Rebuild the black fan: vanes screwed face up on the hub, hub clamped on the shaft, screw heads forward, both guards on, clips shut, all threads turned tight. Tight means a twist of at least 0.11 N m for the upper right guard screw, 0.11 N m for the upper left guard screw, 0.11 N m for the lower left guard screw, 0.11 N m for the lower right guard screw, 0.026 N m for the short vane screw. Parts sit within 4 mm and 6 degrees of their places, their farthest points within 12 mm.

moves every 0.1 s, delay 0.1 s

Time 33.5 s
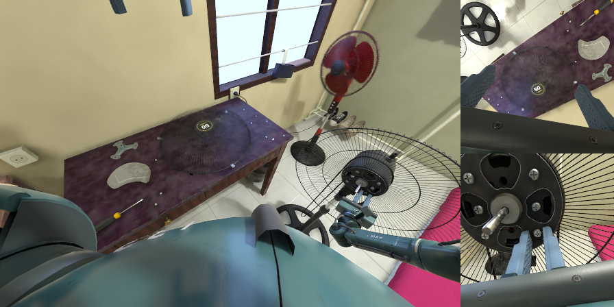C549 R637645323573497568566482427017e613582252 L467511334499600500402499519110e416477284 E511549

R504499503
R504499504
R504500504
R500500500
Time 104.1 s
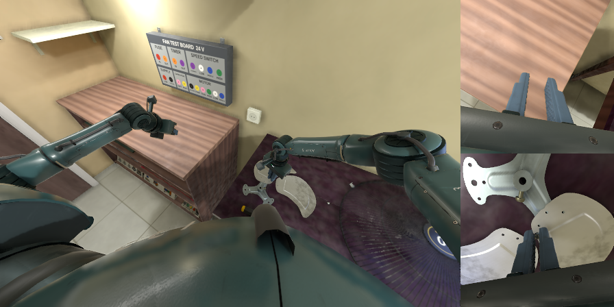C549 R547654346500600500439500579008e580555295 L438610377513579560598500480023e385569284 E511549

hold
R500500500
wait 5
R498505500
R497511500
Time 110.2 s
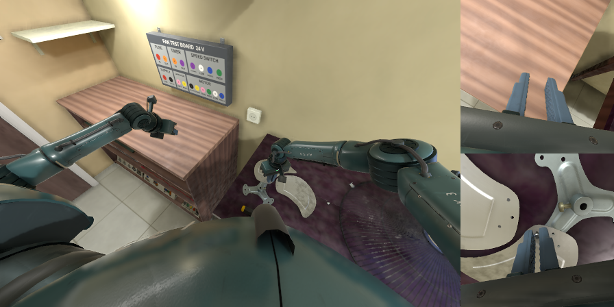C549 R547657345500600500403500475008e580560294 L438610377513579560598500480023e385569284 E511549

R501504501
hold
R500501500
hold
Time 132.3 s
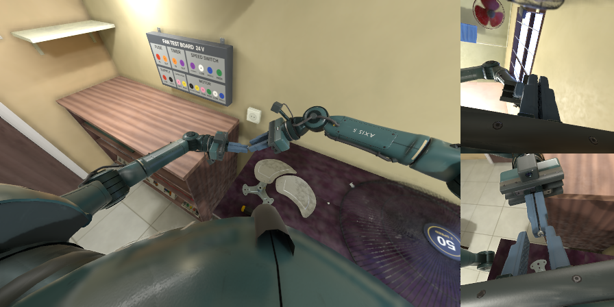C549 R518601346425564515520500598024e606554280 L515605346598500480520500598002e419590297 E511549

hold
R498505502500500500491
R497509504
R497508503
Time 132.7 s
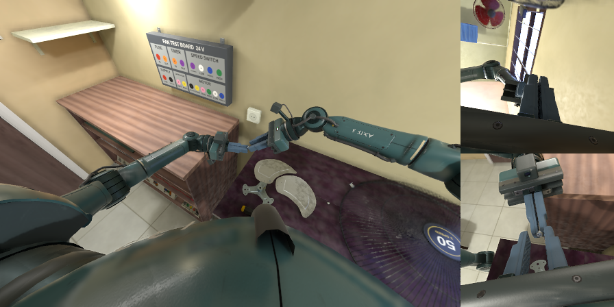C549 R518602346425564515520500598016e606554280 L516605346598500480520499598002e420590297 E511549

hold
hold
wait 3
R500500501
R498501501
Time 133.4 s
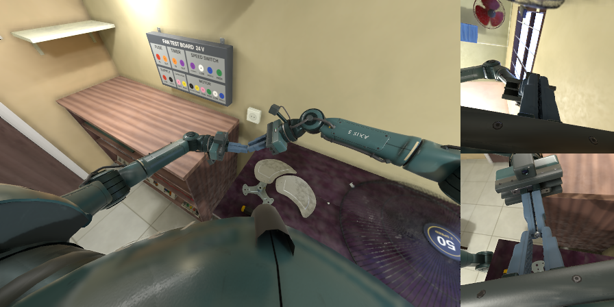C549 R517603347425564515520500598015e605555281 L516605346598500479521499598002e420590297 E511549

R497502501
R497503500
R497503500
R497503500
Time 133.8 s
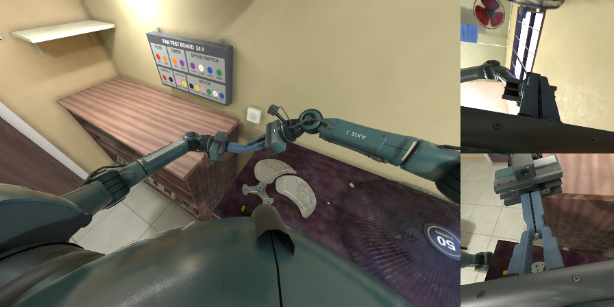C549 R516604347425564516520500598015e604556281 L515605346598500480520499598002e420590297 E511549

R501499500
L501499500
hold
hold
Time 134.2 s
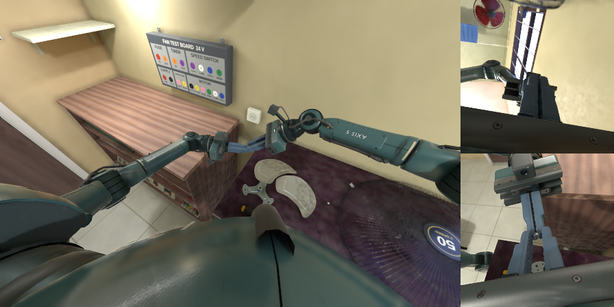C549 R516604347425564515520500598015e604556281 L515605346598500479521499598002e420590297 E511549

L500500500
hold
hold
R501499499
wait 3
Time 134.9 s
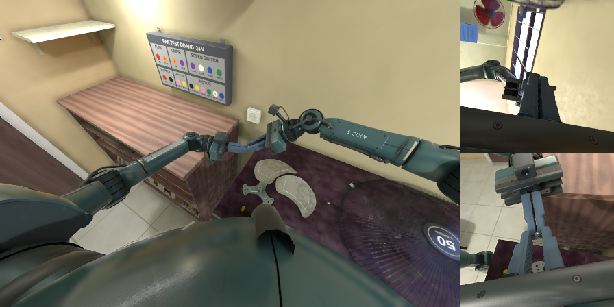C549 R517603347425564516520500598015e604556281 L515605346598500479521499598002e420590297 E511549

R500500500500500500492
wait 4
R500500500500500500497
hold
hold
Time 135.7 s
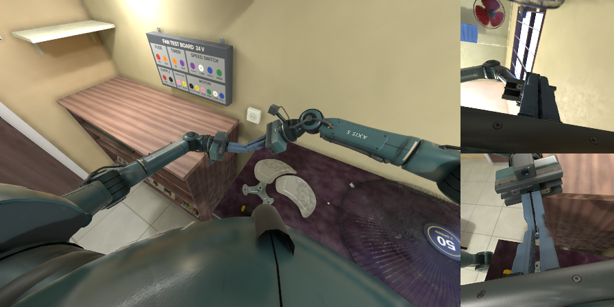C549 R517603347425564516520500598008e604556281 L515605346598500479521499598002e420590297 E511549

L500500500500500500518
hold
hold
hold
hold
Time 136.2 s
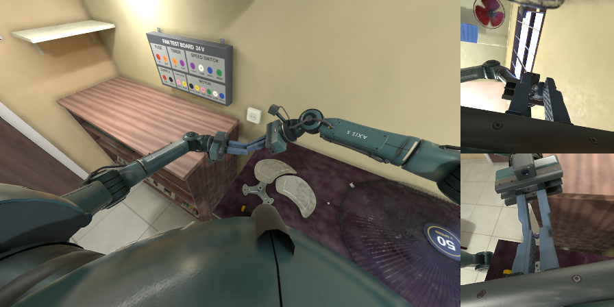C549 R517603347425564516520500598008e604556281 L515605346598500479521499598020e420590297 E511549

hold
R506498499504496499500 L486500503
R512498499509491498500 L471500506501500500500
R513508500512484494500 L459501509506498502503e480498491
R510520501512479490500 L456502511512496505500
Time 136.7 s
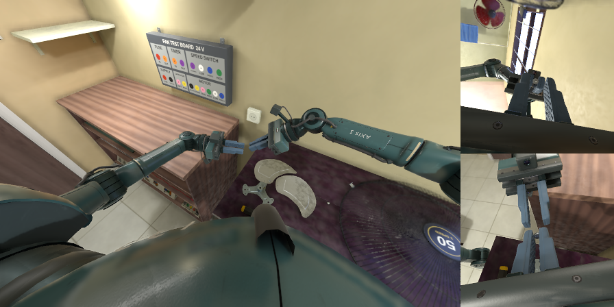C549 R519603347425565515514494599008e606556280 L510605347598500479521499598020e417590296 E511549

R508527501511476488500 L461503512521496510500
R509527501511475487500 L468504512528498514500
R510527501511475487500 L472504513532498516500
R510526502511476487500 L472504514532498517500
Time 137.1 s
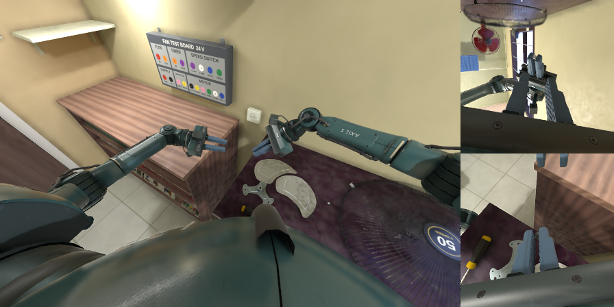C549 R523613347433574503479478595008e600558284 L494606352598518487518474595023e406586293 E511549

R510526502511476486500 L472504514532498518500
R511526503511476486500 L472503514532499518500e475481492
R511526503511476487500 L471503513531500518500e477481492
R511526503510475487500 L471503514529502519500e480481493
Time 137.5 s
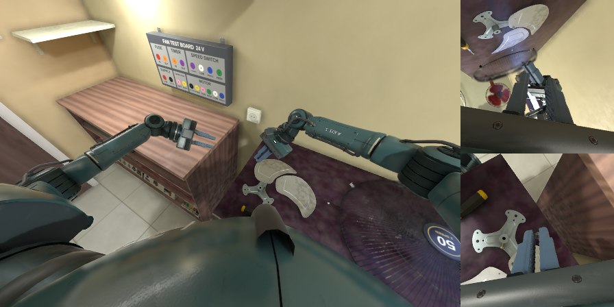C549 R528624348450586494443472577008e592559288 L482608358590544504527438574023e396579290 E511549

R511526503511475487500 L471503514528504520500
R511526504511476487500 L470503514526505521500
R510525504511476487500 L470502513524506523500
R510525504510475487500 L469502513523508525500
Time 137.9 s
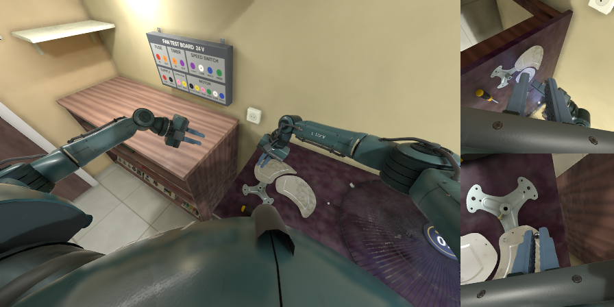C549 R532635349469595494415476547008e585560291 L469609364575563523550425542023e388571288 E511549

R510524504510475487500 L469502512521509527500
R509524504509475488500 L469502512519510529500
R507523503506475489500 L469501513518511529500
R504522501502475490500 L468501513518511529500
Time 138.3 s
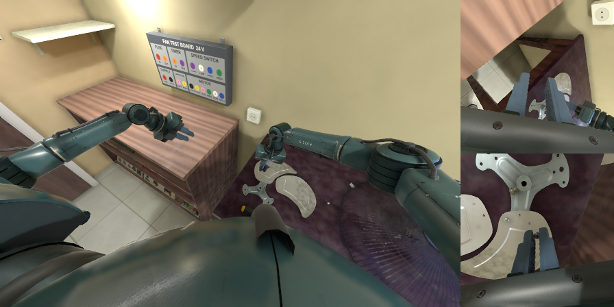C549 R537645351489599500401489509008e580562293 L456610369551578537581442512023e385565287 E511549

R502522500501479493500 L467501514518511530500
R500521500500485496500 L469499513518510529500
R501514500500492499500 L475499511515508525500
R500505500 L481499508511506519500
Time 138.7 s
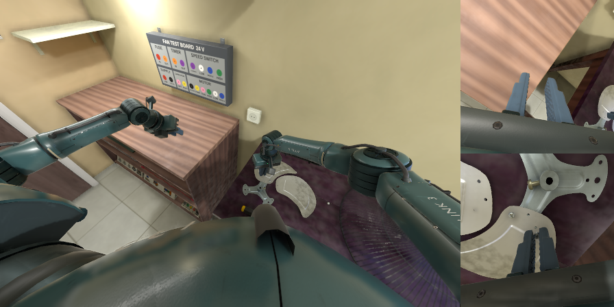C549 R538653351499600500402499481008e572566294 L444610374526582551596476489023e384562287 E511549

L489499505506504510500
hold
hold
hold
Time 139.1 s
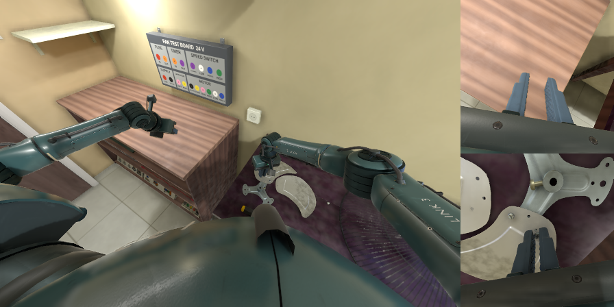C549 R538656351500600500403500477008e571567293 L437610377512579561598500479023e383561287 E511549

R501505500500500499500
R502510500
hold
R501503500
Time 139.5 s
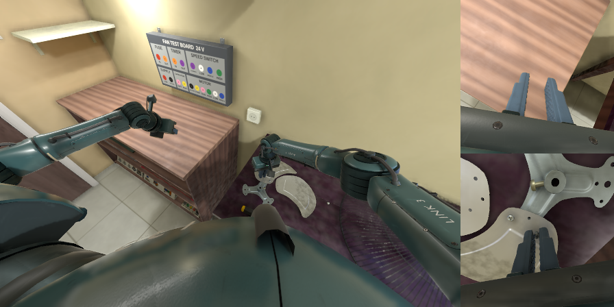C549 R538658351501600500403500476008e569568293 L438610377513579560598500480023e383561286 E511549

hold
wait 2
R500501501
R500501502
R500502502
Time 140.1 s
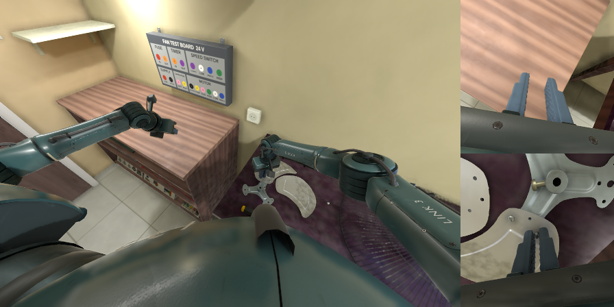C549 R538659352501600500403500477008e569569293 L438610377513579560598500480023e383561287 E511549

R500502501500504500504
R500502500500523500500
R499501500500543500500
R500501500500553500500
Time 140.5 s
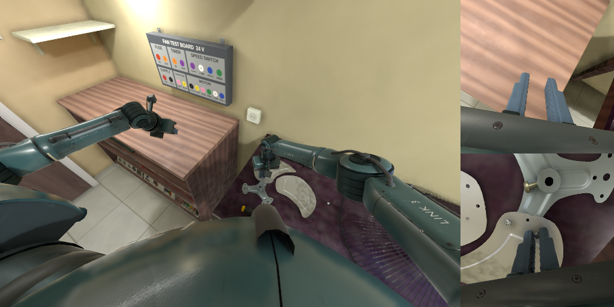C549 R538659352501600500400501498008e568569293 L438610377513579560598500480023e383561287 E511549

R500501500500555500500
R500501500500556500500
R500501500500552500500
R500501499500533500500
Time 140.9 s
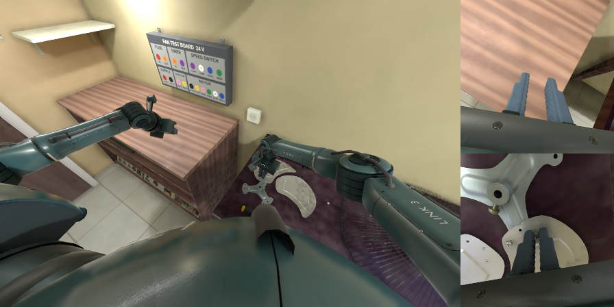C549 R538659352501600500423501563008e567570293 L438610377513579560598500480023e383561287 E511549

R500501499500513500500
hold
hold
R500501501500522500500
